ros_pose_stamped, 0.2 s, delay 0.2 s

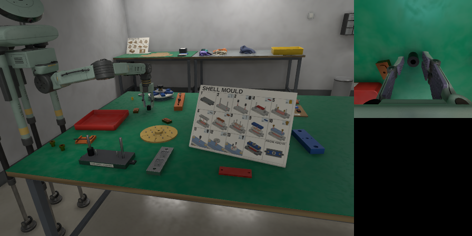R 666 341 38, 0 -1 -100, 100 10 0, 43. Base. Camera 1240 -1074 552, -24 89 -38, 97 24 -5
pose: {position: {x: 0.6659, y: 0.3409, z: 0.0379}, orientation: {x: 0.672, y: 0.740, z: -0.003, w: 0.002}}
gripper: {position: 0.0434}
base: {forward: 0.0000, left: 0.0000, turn_left: 0.000}

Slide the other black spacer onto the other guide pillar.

pose: {position: {x: 0.6664, y: 0.3411, z: 0.0250}, orientation: {x: 0.672, y: 0.741, z: 0.002, w: -0.002}}
